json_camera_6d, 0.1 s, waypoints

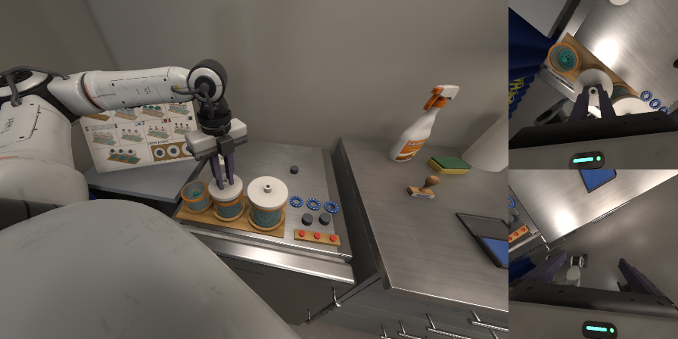R 442 191 138, 0 74 67, 69 49 -54, 128. L -82 35 475, 0 74 67, 81 -39 44, 21. Base. Head 40 42. Camera 479, 0 -74 -67
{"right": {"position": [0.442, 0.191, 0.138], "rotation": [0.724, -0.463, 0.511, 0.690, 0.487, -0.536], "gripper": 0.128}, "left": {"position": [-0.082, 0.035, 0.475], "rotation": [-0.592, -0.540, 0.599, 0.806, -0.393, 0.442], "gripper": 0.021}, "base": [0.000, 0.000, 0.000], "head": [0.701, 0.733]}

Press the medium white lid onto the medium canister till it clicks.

{"right": {"position": [0.443, 0.190, 0.138], "rotation": [0.724, -0.462, 0.511, 0.690, 0.487, -0.536], "gripper": 0.128}, "left": {"position": [-0.082, 0.047, 0.486], "rotation": [-0.594, -0.538, 0.599, 0.805, -0.395, 0.443], "gripper": 0.012}, "base": [0.000, 0.000, -0.001], "head": [0.683, 0.733]}
